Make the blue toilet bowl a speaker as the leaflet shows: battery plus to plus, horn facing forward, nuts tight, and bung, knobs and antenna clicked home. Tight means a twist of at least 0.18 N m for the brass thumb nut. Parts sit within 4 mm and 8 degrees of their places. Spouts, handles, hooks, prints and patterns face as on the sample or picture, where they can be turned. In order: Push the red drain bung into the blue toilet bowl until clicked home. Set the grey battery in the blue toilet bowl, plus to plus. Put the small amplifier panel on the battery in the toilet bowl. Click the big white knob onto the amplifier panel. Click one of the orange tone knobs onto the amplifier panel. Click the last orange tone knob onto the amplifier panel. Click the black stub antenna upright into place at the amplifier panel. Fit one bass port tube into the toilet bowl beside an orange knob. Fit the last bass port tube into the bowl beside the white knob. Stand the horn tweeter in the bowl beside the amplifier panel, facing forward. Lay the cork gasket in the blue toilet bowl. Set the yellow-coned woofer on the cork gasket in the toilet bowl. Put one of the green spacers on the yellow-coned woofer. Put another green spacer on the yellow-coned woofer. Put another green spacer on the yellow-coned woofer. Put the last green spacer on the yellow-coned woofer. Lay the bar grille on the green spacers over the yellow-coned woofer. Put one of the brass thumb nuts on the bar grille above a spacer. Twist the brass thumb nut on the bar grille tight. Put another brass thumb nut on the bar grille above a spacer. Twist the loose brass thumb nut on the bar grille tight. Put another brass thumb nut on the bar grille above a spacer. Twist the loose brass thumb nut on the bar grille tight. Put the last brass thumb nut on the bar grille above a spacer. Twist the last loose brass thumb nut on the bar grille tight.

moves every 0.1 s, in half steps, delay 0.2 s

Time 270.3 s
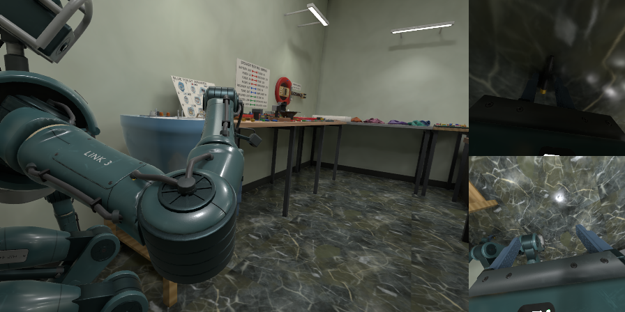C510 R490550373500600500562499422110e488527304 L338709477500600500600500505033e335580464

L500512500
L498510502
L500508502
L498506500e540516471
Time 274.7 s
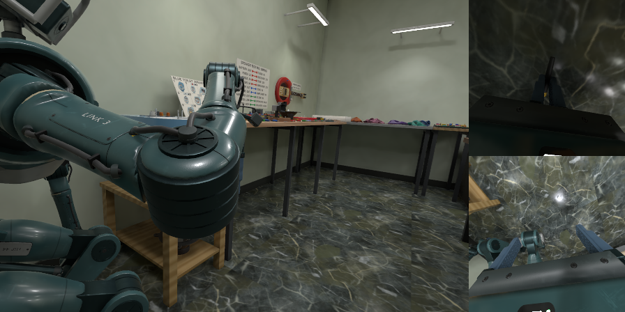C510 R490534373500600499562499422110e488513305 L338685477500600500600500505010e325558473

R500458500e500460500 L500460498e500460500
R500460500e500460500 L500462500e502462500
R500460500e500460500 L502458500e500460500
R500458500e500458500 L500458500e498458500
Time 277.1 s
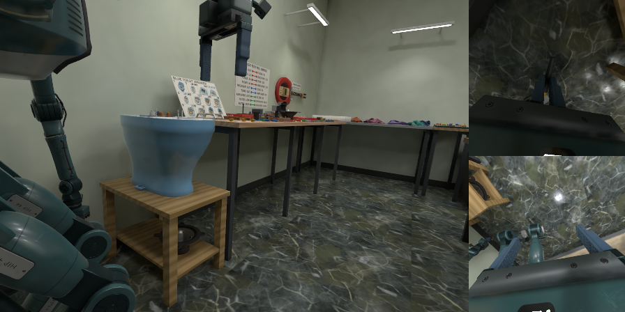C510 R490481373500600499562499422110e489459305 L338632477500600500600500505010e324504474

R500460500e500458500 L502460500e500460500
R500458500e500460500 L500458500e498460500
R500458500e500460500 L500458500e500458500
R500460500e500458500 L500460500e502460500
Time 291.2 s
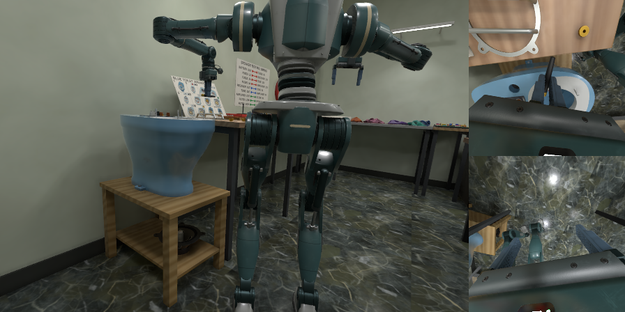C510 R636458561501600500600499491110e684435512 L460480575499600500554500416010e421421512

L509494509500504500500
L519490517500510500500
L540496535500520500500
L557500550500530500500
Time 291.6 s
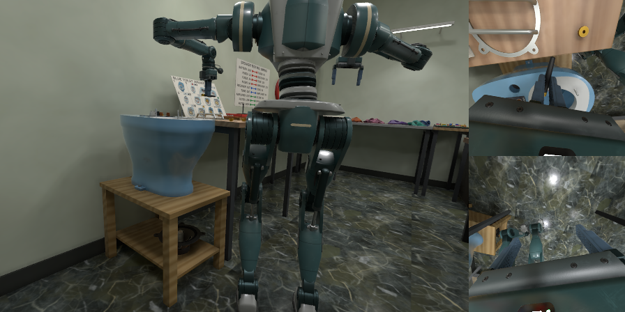C510 R636458561501600500600499491110e684435512 L461480577499600500553500415010e422426514

L568502559500534500500e548584587
L570502561500536500500e548542587
L563502554502532500500e539512573
L551504545502528500500e532498558
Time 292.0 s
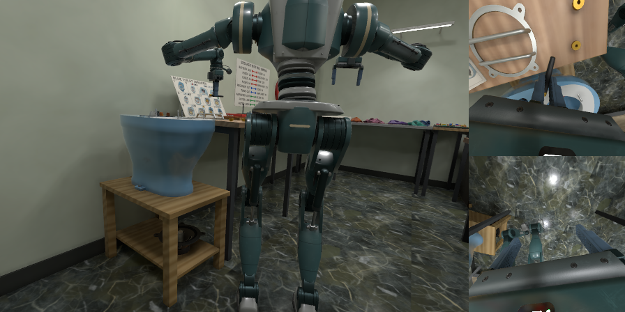C510 R636458561501600500600499491110e684435513 L475479589500600500530500404010e431444532

L545506541502524500500e531502548
L546506539500526500500e531502546
L551512543500530500500e537500551
L555516550500534498500e545504551
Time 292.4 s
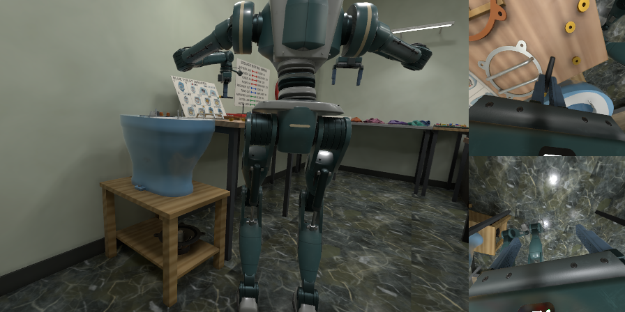C510 R636458561501600500600499491110e684435512 L485480597499600500513500401010e439444544

L557524550500536498500
L555536548502536500500
L547550541502536500500
L538558533502536500500
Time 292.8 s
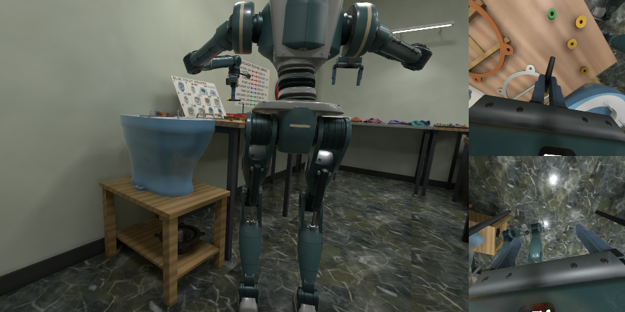C510 R636458561501600500600499491110e684435512 L497485608500600500487500401010e450446554

L523560520500532500500
L511558509500526498500
L504548504500514498500
L500542500
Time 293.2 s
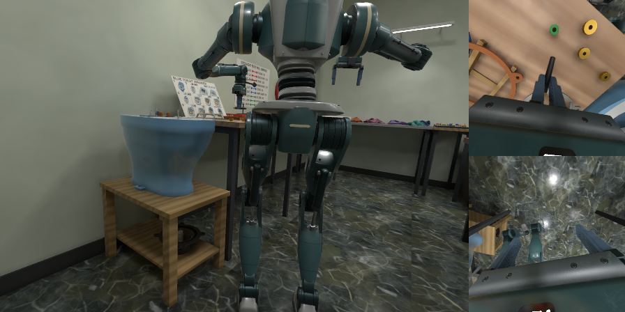C510 R636458561501600500600499491110e684435512 L503497614500600500463500407010e456450557

L500534500
L500530500
L500518500
hold
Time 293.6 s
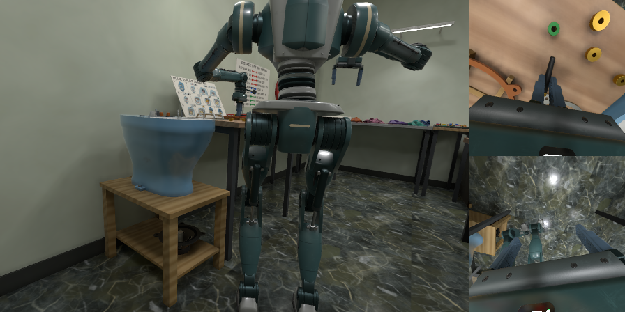C510 R636458561501600500600499491110e684435512 L504506614500600500459500409010e457453556

L500500500
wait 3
L500498500
L500496500
hold
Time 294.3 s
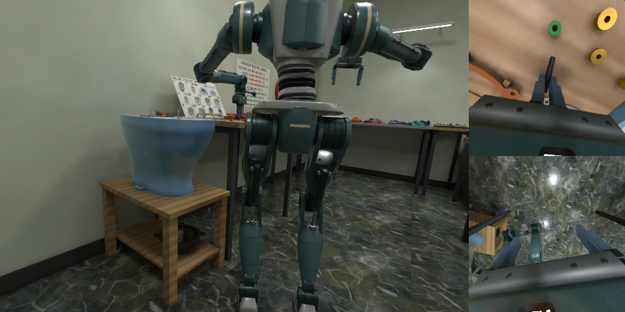C510 R636458561501600500600499491110e684435512 L504507614500600500459500409010e457453556

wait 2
L500502500
L500508500
L500512500
L502512500
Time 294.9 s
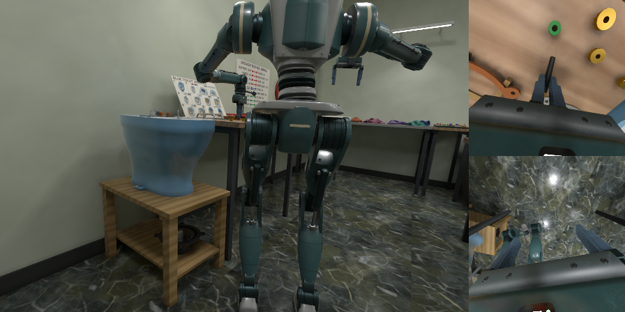C510 R636458561501600500600499491110e684435512 L504507614500600500459500409010e457453556

L502510500
L500510500
L498510498
L500512498
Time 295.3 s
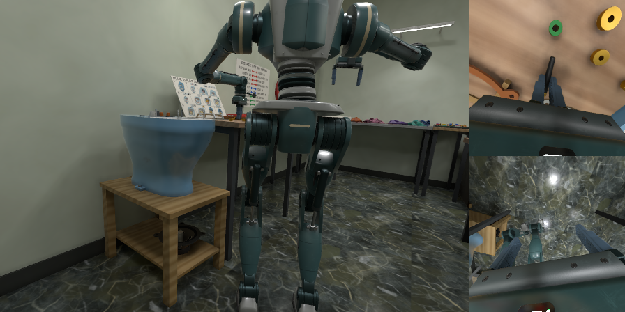C510 R636458561501600500600499491110e684435512 L504510614500600500459500409010e457454556

L500512500
L500500500
hold
hold
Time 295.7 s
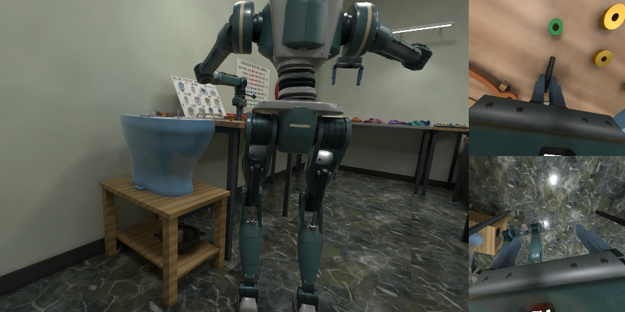C510 R636458561501600500600499491110e684435512 L504511614500600500459500409010e457455555

hold
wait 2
L500500500500500500514
hold
hold
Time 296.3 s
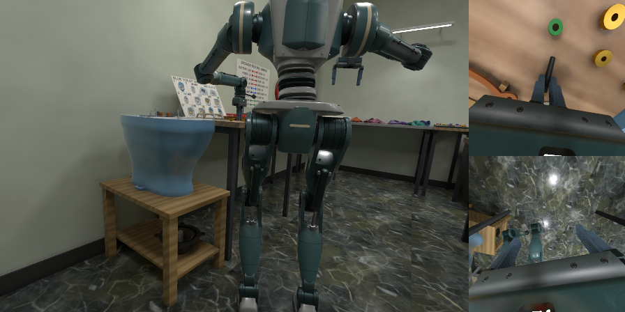C510 R636458561501600500600499491110e684435512 L504511614500600500459500409010e457455555

hold
hold
hold
L498492502505502510506
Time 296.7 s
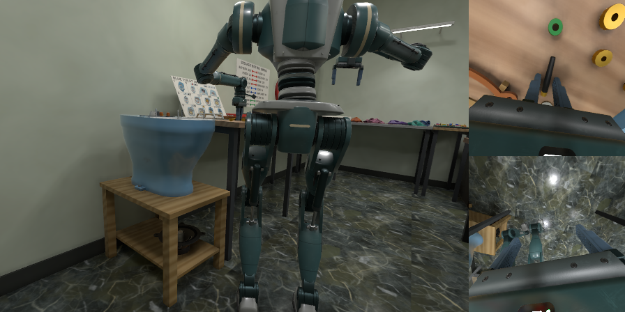C510 R636458561501600500600499491110e684435512 L504511614500600500459500409024e457455555

L496484502511502523500
L496482502514500529500
L498484502514498531500
L502488500514500531500
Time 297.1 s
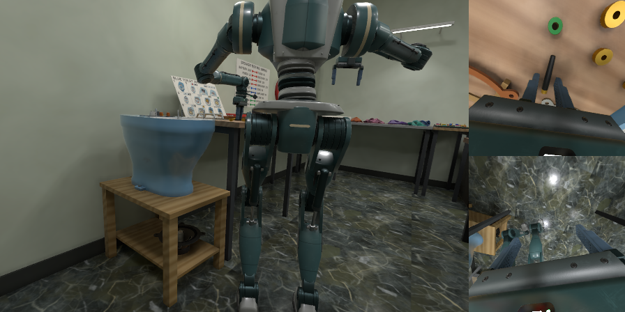C510 R636458561501600500600499491110e684435512 L503509614490599505458500409030e458454557

L506492496514500531500
L508494497514500533500
L512496495514500533500
L512498495514500533500
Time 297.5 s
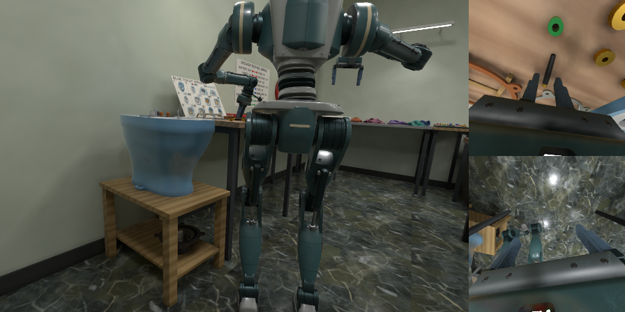C510 R636458561501600500600499491110e684435512 L504507614467593515459500409030e464453560

L512498495516500531500
L512496495516500529500
L512496495512500529500
L510496495509500523500
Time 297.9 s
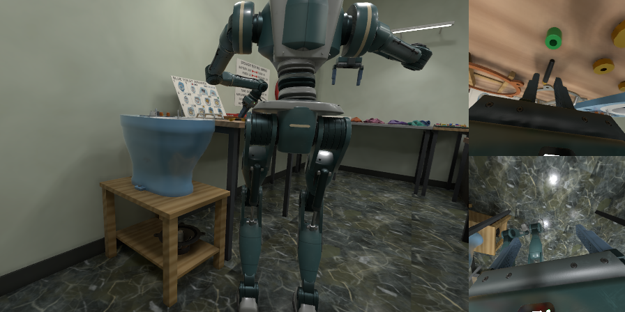C510 R636458561501600500600499491110e684435512 L506506613446580525459501409030e472455563

L506498496507500514500
hold
L500500500
hold
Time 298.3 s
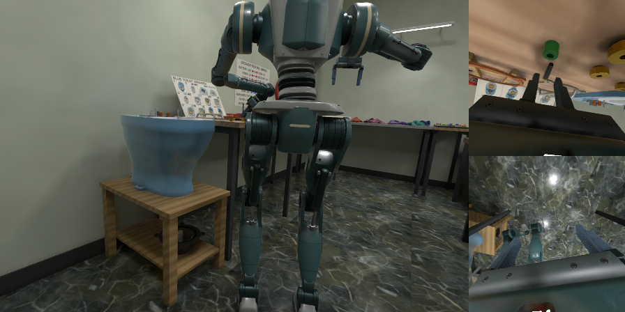C510 R636458561501600500600499491110e684435512 L508505612435570530459501409030e477456565

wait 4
L500502500
hold
L500502500500500502500
hold
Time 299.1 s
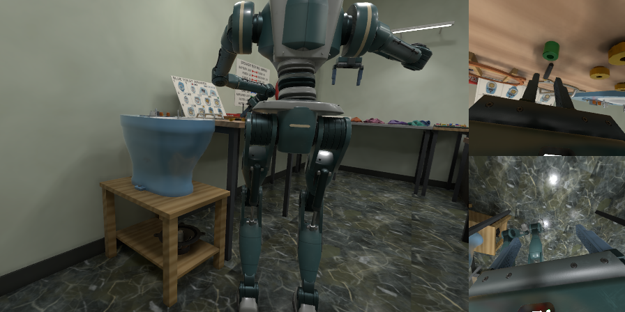C510 R636458561501600500600499491110e684435512 L508506612435570530459501409030e477456565

hold
hold
L500504500
L500508500
L500510500
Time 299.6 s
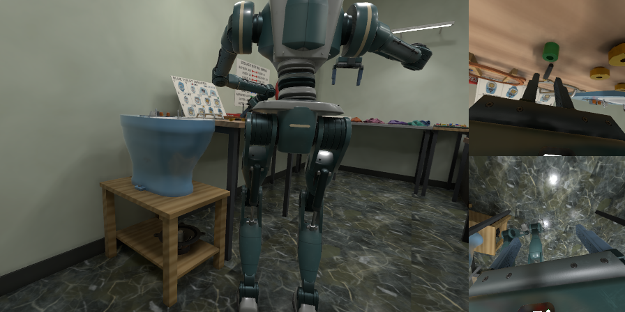C510 R636458561501600500600499491110e684435512 L508506612434569530459500409030e477456565

L500510500
L500510500
L500510500
L500510500
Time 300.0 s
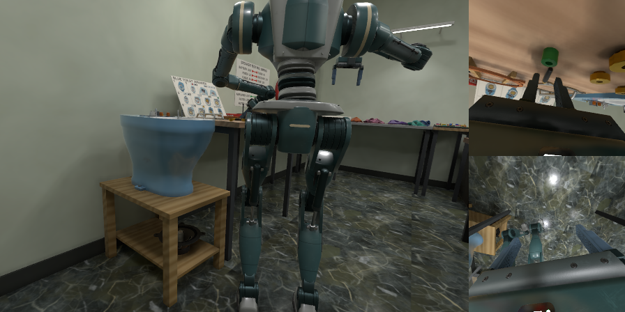C510 R636458561501600500600499491110e684435512 L508508612434569530459500409030e478457564

L500510500
L498510500
L498510500
L500500500
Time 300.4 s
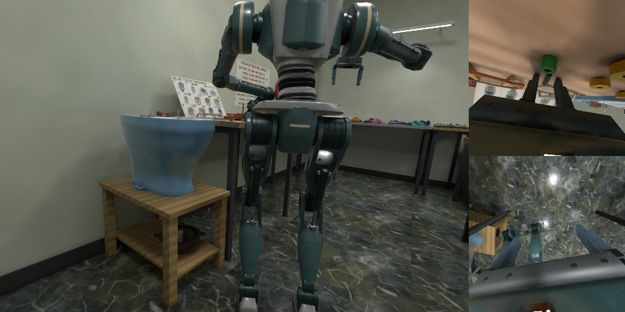C510 R636458561501600500600499491110e684435512 L508510612434569530459500409030e478457564

hold
hold
hold
hold
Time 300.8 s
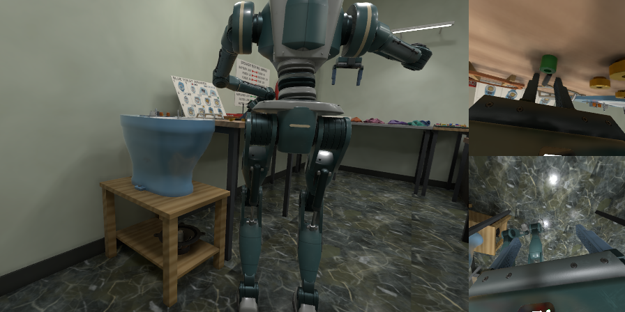C510 R636458561501600500600499491110e684435512 L508510612434569530459500409030e478457564

hold
hold
L498498500500500500470
hold
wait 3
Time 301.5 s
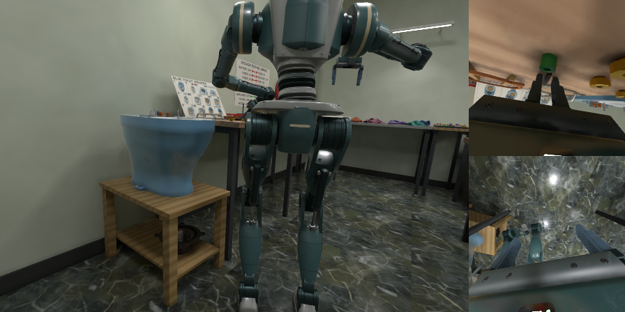C510 R636458561501600500600499491110e684435512 L508510612435569530459500409010e478457564

hold
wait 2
L500482500498500496500
L498468500495498490500
L496470502493498484500
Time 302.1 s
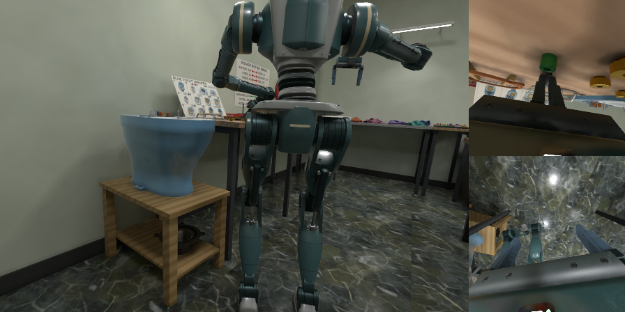C510 R636458561501600500600499491110e684435512 L508508612435570530459500409008e477457564

L496484502489500479500
L498492500488500473500
L498494498486500467500
L498496498484500465500
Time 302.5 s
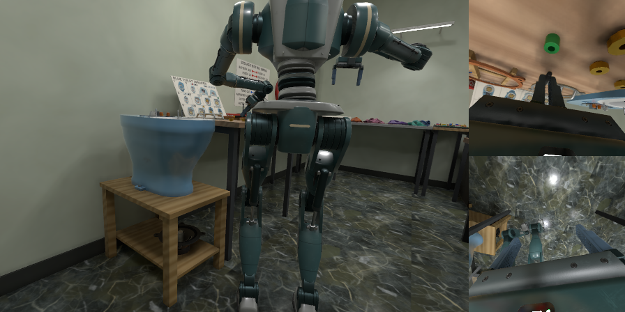C510 R636458561501600500600499491110e684435512 L507504612447581524459500409008e471454563

L498496500484500465500
L500496500484500465500
L498496500484500465500
L498496500484500467500
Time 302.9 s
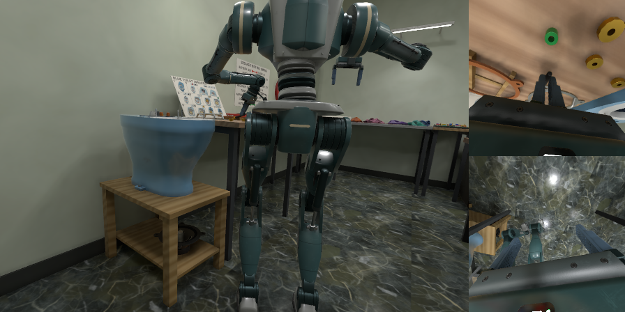C510 R636458561501600500600499491110e684435512 L507503612467593515459500409008e463453560

L498496500484500467500
L498494500484500465500
L496494500484500465500
L498496500484500465500
